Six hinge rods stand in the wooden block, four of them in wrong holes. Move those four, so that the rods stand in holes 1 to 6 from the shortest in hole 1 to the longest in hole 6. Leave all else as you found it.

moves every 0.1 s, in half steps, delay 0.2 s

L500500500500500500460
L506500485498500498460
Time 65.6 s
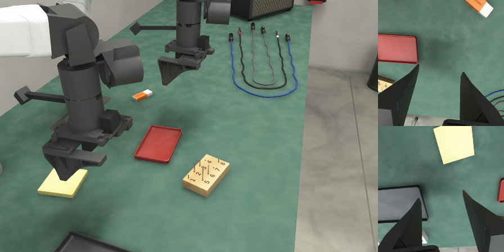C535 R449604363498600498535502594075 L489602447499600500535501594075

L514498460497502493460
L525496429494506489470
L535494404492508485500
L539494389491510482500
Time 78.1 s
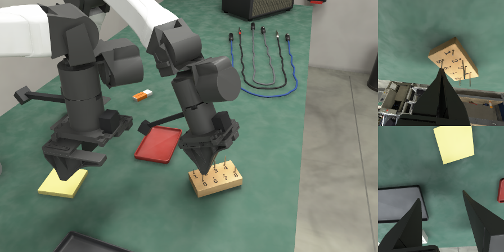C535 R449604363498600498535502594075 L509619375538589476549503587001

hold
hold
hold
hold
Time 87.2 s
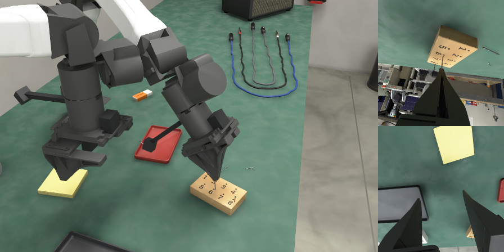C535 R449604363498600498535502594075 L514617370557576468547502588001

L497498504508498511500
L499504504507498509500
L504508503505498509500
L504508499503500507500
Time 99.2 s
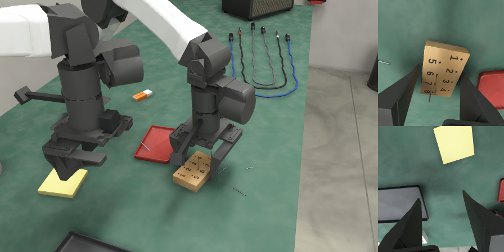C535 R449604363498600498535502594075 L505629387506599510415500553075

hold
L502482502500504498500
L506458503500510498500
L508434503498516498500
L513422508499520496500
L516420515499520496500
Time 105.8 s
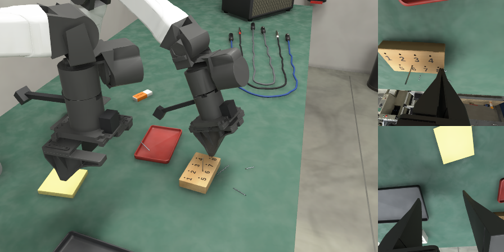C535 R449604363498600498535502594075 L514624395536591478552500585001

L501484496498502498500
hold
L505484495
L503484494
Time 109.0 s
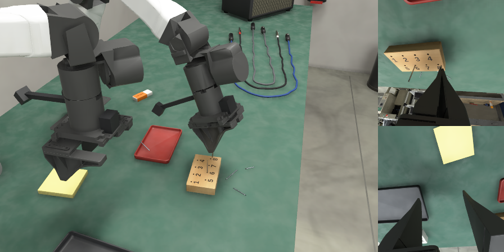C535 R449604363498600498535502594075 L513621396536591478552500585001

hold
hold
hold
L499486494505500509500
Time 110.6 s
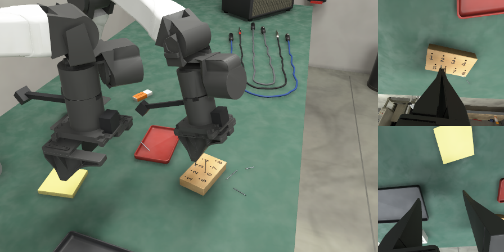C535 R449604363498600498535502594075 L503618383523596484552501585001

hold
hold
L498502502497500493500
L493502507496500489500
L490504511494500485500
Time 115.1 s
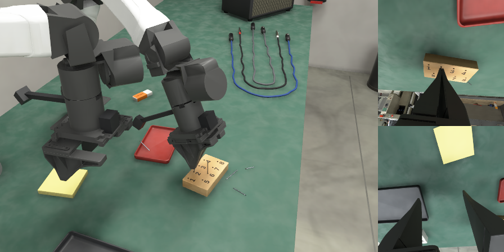C535 R449604363498600498535502594075 L504623383537590476554501584001

hold
hold
L481520515500500498500
L479502515494502487500
L481500515496500487500
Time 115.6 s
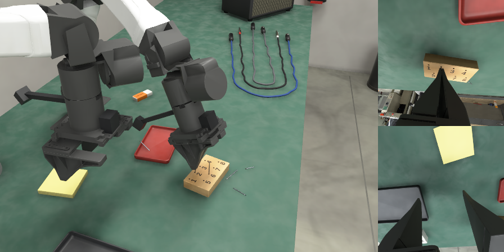C535 R449604363498600498535502594075 L504623383537590476554501584001

L486498512499500494500
hold
hold
hold
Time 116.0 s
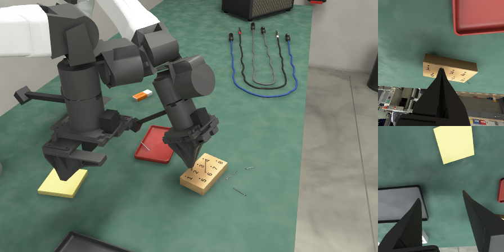C535 R449604363498600498535502594075 L502623385542587473554500584001

L498498500
L498502500
L498504500498500498500
L498506500
hold
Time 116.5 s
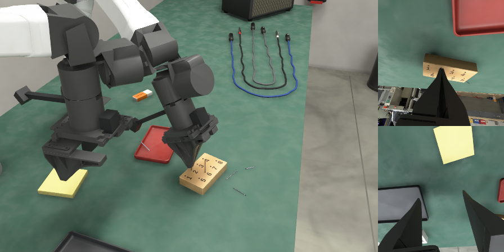C535 R449604363498600498535502594075 L501623385542586473554500584001

L498504502500500498500
hold
hold
hold
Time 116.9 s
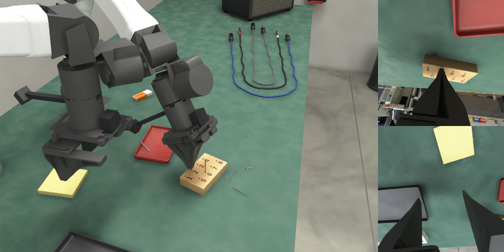C535 R449604363498600498535502594075 L502624385544586472554500584001

L496502501500500500512
hold
hold
hold
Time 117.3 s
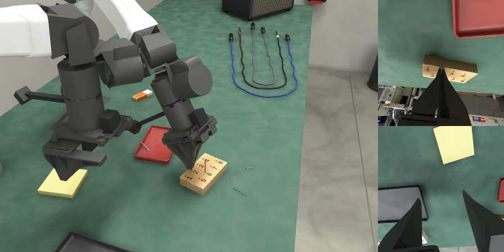C535 R449604363498600498535502594075 L501624385544585472554500584013

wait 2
L498490500
L500478498
L500462498
L505452497500504498500
L509456497504514501500
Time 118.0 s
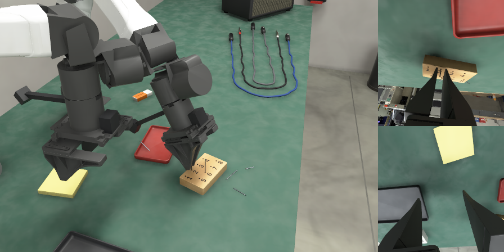C535 R449604363498600498535502594075 L501623385543586473554500584013

L513468496510528503500
L517472496514538504500
L521476497516542504500
L522478499516542504500
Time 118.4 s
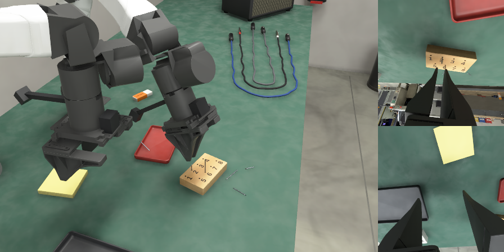C535 R449604363498600498535502594075 L503616385540587472562497578013

L522480499516542504500
L525482498516544504500
L527486498514544504500
L529490498514544504500
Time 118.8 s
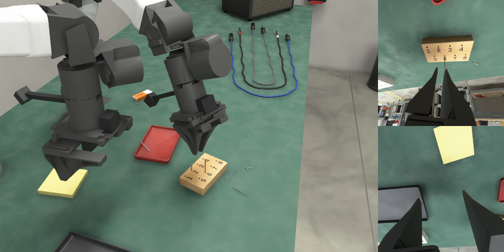C535 R449604363498600498535502594075 L506612384530591471580492560013

L531492499514542504500
L531496499516542504500
L531502499516542504500
L531508499516544504500
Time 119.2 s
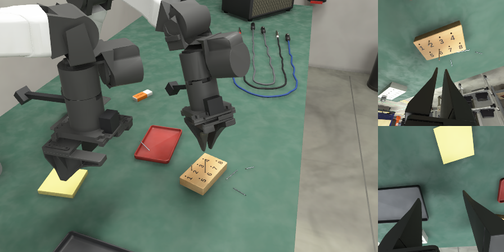C535 R449604363498600498535502594075 L511610384521594472593490536013

L528514500513544506500
L528518502516544504500
L524522502516542504500
L520526499516542504500
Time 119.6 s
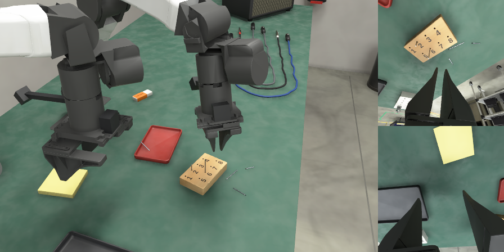C535 R449604363498600498535502594075 L516611384512596476599490510013

L516530498516542504500
L514532500516544504500
L512534502516544504500
L510534502514544504500
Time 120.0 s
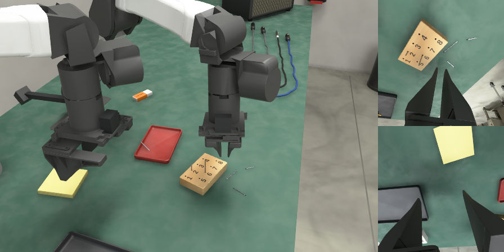C535 R449604363498600498535502594075 L519615383505598483598493484013

L506534499514544504500
L502536500516544504500
L498538502517544505500
L497540504516544504500
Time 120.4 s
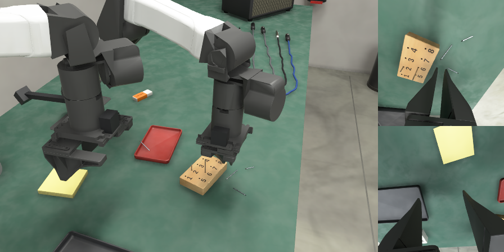C535 R449604363498600498535502594075 L521621384499600491591497459013

L502536500514542504500
L500524502510530503500
L498516502
L498510500
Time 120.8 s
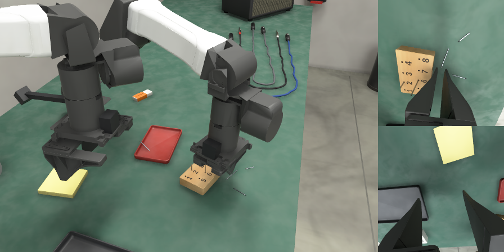C535 R449604363498600498535502594075 L521627384496600500578503437013

hold
L498508502
L505506507501500496500
L507508509501500492500
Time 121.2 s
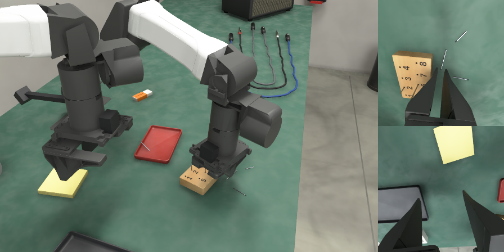C535 R449604363498600498535502594075 L521627384495600501575504434013

L503512505501500492500
L500510500499500492500
L502508500499500492500
L502508500499500492500
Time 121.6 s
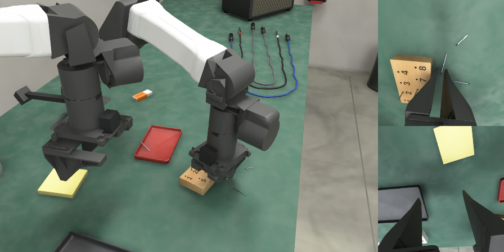C535 R449604363498600498535502594075 L522630385499600502576502435013

L502508500
hold
L502508500
hold
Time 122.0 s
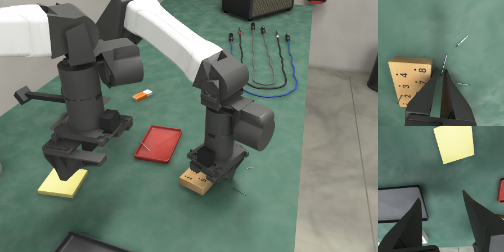C535 R449604363498600498535502594075 L522630385502600501576499435013

L502508500
L504518503502502500500
L504528503502504502500
L504530503
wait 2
L504528503502502502487
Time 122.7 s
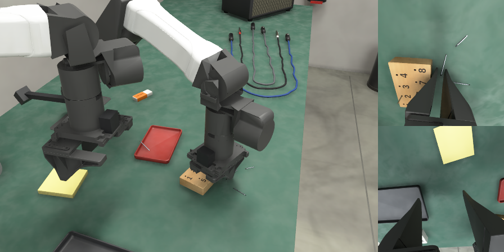C535 R449604363498600498535502594075 L522630385501600501575500434013

hold
L502528502
hold
hold
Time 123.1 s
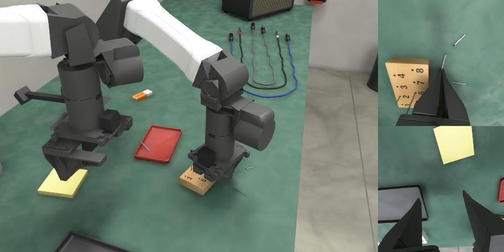C535 R449604363498600498535502594075 L523630385502600500574499433001

hold
L499512504502500502500
L501488504
L500448500
L496412497500498500500
L486422510498490502500
L467456527497484504500
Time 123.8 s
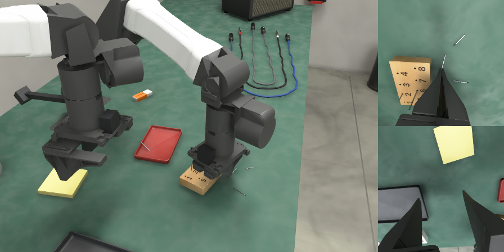C535 R449604363498600498535502594075 L522622385502600501575499434001

L452484533497482504500
L450496537495482503500
L463506529496484501500
L477514517496486501500
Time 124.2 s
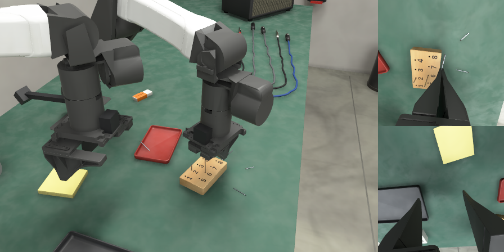C535 R449604363498600498535502594075 L517618389500600500580501440001

L489514508
hold
hold
hold
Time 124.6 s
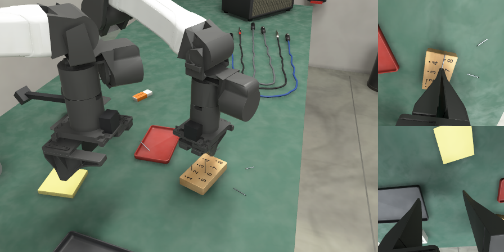C535 R449604363498600498535502594075 L513620392499600499584500445001

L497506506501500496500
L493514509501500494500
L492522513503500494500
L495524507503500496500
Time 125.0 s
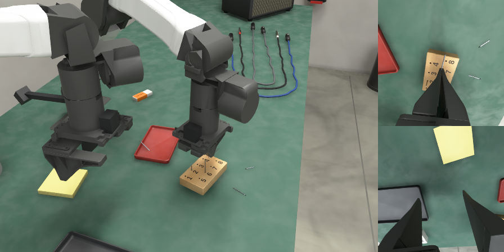C535 R449604363498600498535502594075 L512621392499600499584500445001

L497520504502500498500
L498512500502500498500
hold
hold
